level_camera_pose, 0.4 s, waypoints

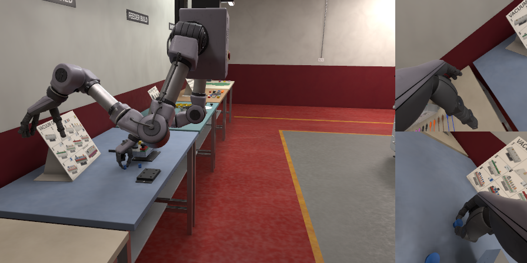R -378 596 1637, 0 100 0, -86 0 -50, 3, tips 14 34 123, 22 60 125, 5 43 70, -11 40 62, -27 38 56. L -506 280 1074, 0 100 0, 99 0 -12, 96, tips 15 12 123, 26 -105 124, 5 -106 125, -16 -106 122, -40 -102 103. Base. Camera 615, 0 24 97, 100 -1 0
R406649659500600500414500450003t500500500i500500500m500500500r500500500l500500500 L374570519500600500599500488096t500500500i500500500m500500500r500500500l500500500 B500500500

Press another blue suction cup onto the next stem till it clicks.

R407640662500600500411500455000t503512496i499487495m500500496r500500497l500501497 L374570518
